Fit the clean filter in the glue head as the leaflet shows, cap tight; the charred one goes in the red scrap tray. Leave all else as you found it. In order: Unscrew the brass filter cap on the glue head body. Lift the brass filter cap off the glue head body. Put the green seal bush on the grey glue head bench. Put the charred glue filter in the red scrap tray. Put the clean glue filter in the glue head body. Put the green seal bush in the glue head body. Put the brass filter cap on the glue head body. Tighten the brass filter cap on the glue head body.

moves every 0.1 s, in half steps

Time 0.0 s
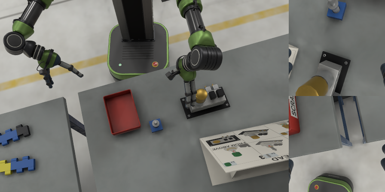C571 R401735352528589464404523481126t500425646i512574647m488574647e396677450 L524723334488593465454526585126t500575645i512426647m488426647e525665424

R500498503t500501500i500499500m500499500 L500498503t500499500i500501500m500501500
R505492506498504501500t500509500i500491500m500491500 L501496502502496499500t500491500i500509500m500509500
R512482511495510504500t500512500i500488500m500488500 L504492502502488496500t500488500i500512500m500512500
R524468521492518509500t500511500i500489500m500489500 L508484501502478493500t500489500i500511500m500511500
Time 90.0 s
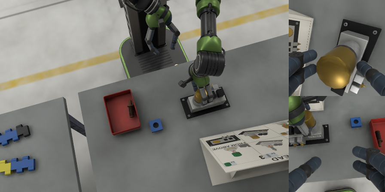C571 R508698367517579441404500473046t500468645i512531647m488531646e429678459 L544728331520592467452538579058t500538645i512463647m488464646e547664422

L494498500501348502500
L496498498501348502500
L496500498500348500500
L496498495498350501500
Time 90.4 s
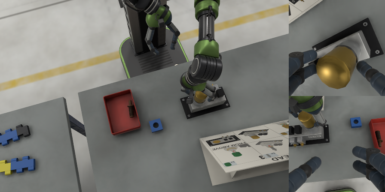C571 R508698367517579441404500473046t500468645i512531647m488531646e429678459 L544728331538592493409538517058t500538645i512463647m488464646e545661418

L499498496498350501500
L500498494498350501500
L502498496498350501500
L503498495498350501500
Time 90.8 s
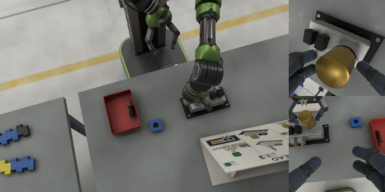C571 R508698367517579441404500473046t500468645i512531647m488531646e429678459 L544729331530592523426538445058t500538645i512463647m488464646e545657413

L505498496498360501500
L505498496497378500500
L503498500497410500500
L501498502497446500500
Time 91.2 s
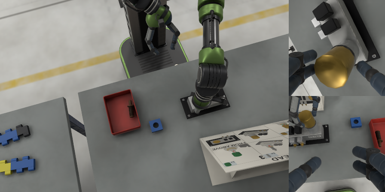C571 R508698367517579441404500473046t500468645i512531647m488531646e428678459 L544728330510593536474538411058t500538645i512463647m488464646e547655411

hold
hold
hold
hold
Lt500496500i500504500m500504501
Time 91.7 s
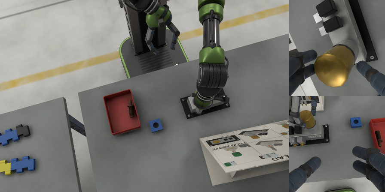C571 R508698367517579441404500473046t500468645i512531647m488531646e428678459 L544728330508593536480537409058t500538645i512463647m488464646e547655411

Lt500488500i500512500m500512501
Lt500488500i500512500m500512500
Lt500497499i500503499m500502499
Lt500486495i500510496m500511496
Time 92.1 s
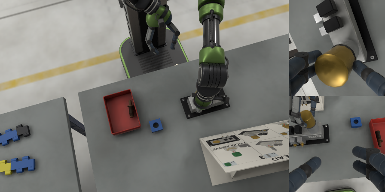C571 R508698367517579441404500473046t500468645i512531647m488531646e428678459 L544728330508593536480537409045t500531646i512470647m488469647e547655411

Lt500473489i500520493m500521493
L500498500500504500500t500468486i500524492m500526491
L498496501500528500500t500470488m500526492
L497496505500558500500t500468487i500528491m500529490
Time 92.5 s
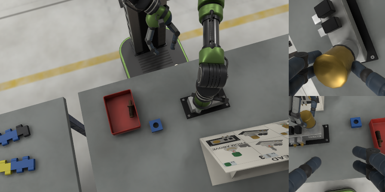C571 R508698367517579441404500473046t500468645i512531647m488531646e429678459 L544729330511593535473537411041t500528644i512470646m488469646e547655411

L495496507500594500500t500469487
L494496508502622499500
L495496510502638499500
L495496510503646500500
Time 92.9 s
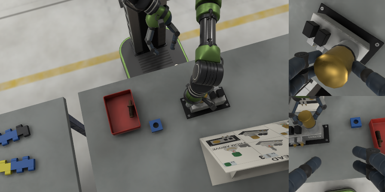C571 R508698366517579441404500473046t500468645i512531647m488531646e428678459 L544729330531593521425537445041t500529644i512471646m488470646e546657414

L496496511501650502500
L499496511501652502500
L502496511500652500500
L504496510502650499500
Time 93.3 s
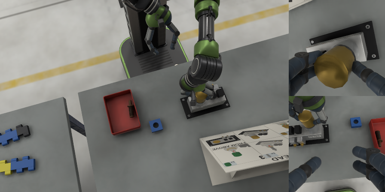C571 R508698367517579441404500473046t500468645i512531647m488531646e428678459 L544729331536593491409537519041t500529644i512471646m488470646e545661418

L506496510502650499500
L508496509502650499500
L509496508500650497500
L510496505500650497500
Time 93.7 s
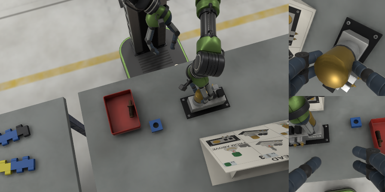C571 R508698367517579441404500473046t500468645i512531647m488531646e429678459 L544729332518593467453537580041t500529644i512471646m488470646e547664422

L511496504500650497500
L510496502500650497500
L511496501499650498500
L510496499499650498500
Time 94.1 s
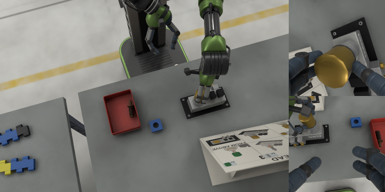C571 R508698367517579441404500473046t500468645i512531647m488531646e429678459 L545729332492593464518537591041t500529644i512472646m488470646e548664422

L510496496499650498500
L509496495497650497500
L508496493497652497500
L505496493497652500500
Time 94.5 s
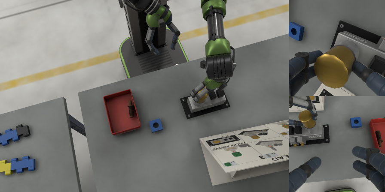C571 R508698367517579441404500473046t500468645i512531647m488531646e429678459 L545729332466593485584537540041t500529644i512472646m488470646e549662420

L503496492497652500500
L501496492497650500500
L498496491497650500500
L496496493497650500500
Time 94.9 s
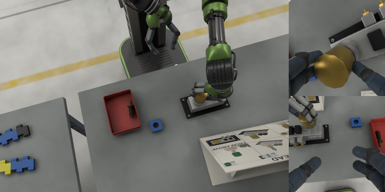C571 R508698367517579441404500473046t500468645i512531647m488531646e428678459 L545729331466593516586538465041t500529644i512472646m488470646e549659415

L495496494497650503500
L493496495497648503500
L493496495498632501500
L493496498498610501500
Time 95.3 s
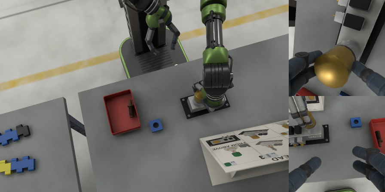C571 R508698367517579441404500473046t500468645i512531647m488531646e428677459 L545729330487593535536537414041t500529644i512471646m488470646e548656412

L496496498498572501500
hold
hold
hold
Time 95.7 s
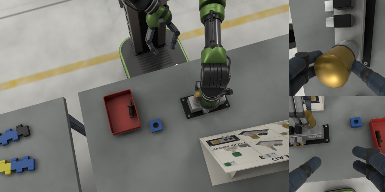C571 R508698367517579441404500473046t500468645i512531647m488531646e428678459 L545729330495593536515537408041t500529644i512471646m488470646e548655411

L500496500501502502500
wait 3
Lt500483496i500514497m500515497
Lt500499500i500501500m500501500
Lt500501500i500499500m500499500
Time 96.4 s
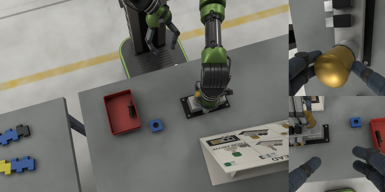C571 R508698367517579441404500473046t500468645i512531647m488531646e429678459 L545729330495593537514537408042t500529644i512471647m488470647e548655411

Lt500502500i500498500m500498500
Lt500503500i500497500m500497500
Lt500506500i500494499m500496499
Lt500506501i500494500m500496500
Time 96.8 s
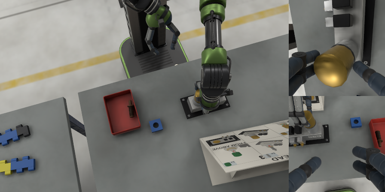C571 R508698367517579441404500473046t500468645i512531647m488531646e429678459 L545729330495593537514537408051t500533644i512466647m488465647e548655411

L501498504i500496500
Li500499500m500499500
hold
L501498504500484500500
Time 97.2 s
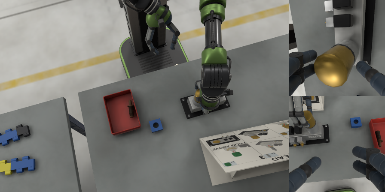C571 R508698367517579441404500473046t500468645i512531647m488531646e428678459 L545729330494593537514537408057t500538645i512463646m488463646e548655411

L503498503500458500500
L504498505500424500500
L508500506500392500500
L508500509500368500500
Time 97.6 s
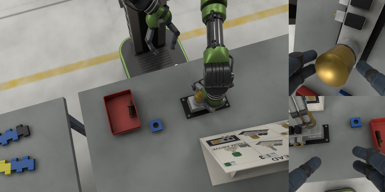C571 R508698367517579441404500473046t500468645i512531647m488531646e428678459 L545729330479593532551538423057t500538645i512463646m488463646e548656412

L508500509500356500500
L505498509499352498500
L505498509500350497500
L504498510502350499500
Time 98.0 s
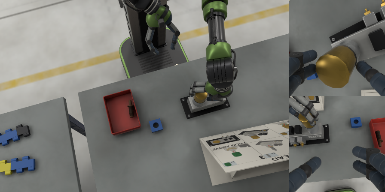C571 R508698367517579441404500473046t500468645i512531647m488531646e428678459 L545729331463593506591538484057t500538645i512463646m488463646e550659416

L502498509502350499500
L499498508500350500500
L498500510500350500500
L498500510502350499500
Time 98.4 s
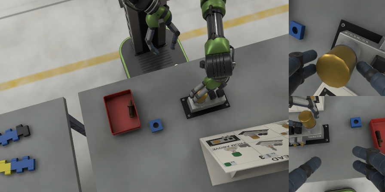C571 R508698367517579441404500473046t500468645i512531647m488531646e429678459 L545729331470592476573538557057t500538645i512463646m488463646e549663420

L497500508502350499500
L495498507502350499500
L494498505501350502500
L494498505501350502500
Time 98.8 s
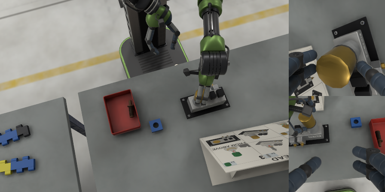C571 R508698367517579441404500473046t500468645i512531647m488531646e429678459 L545729331493593463517538591057t500538645i512463646m488463646e548665423

L493498504501350502500
L491498502501350502500
L493498501501350502500
L494498500501348502500
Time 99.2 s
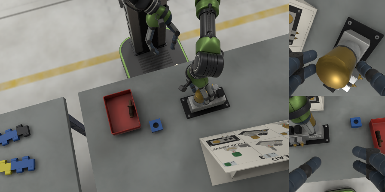C571 R508698367517579441404500473046t500468645i512531647m488531646e429678459 L544729331523593470444538574057t500538645i512463646m488463646e546664421

L496498498501348502500
L497500497500348500500
L496498495498350501500
L499498496498350501500
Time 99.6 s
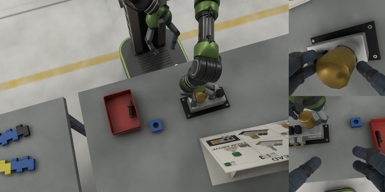C571 R508698367517579441404500473046t500468645i512531647m488531646e429678459 L544729331538592501408538498057t500538645i512463646m488463646e545660417

L500498494498350501500
L502498496498350501500
L503498495498350501500
L505498496498360501500
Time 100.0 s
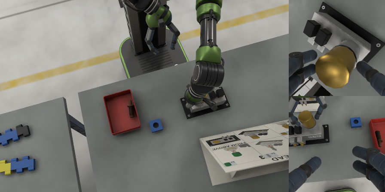C571 R508698367517579441404500473046t500468645i512531647m488531646e429678459 L544729330528592526432538437057t500538645i512463646m488463646e546656412

L505498496498378501500
L503498500497410500500
L501498502497446500500
hold
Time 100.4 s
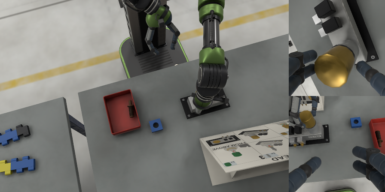C571 R508698367517579441404500473046t500468645i512531647m488531646e428678459 L544729330509593536477537410057t500538645i512463646m488463646e547655411

hold
hold
hold
Lt500496500i500504500m500504500
Lt500488500i500512500m500512500
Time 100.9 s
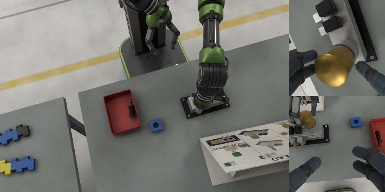C571 R508698367517579441404500473046t500468645i512531647m488531646e428678459 L544729330508593536480537409054t500536645i512465646m488465646e547655411

Li500512500m500512500
Lt500497500i500502500m500502500
Lt500486496i500510497m500510497
Lt500473490i500520494m500520494
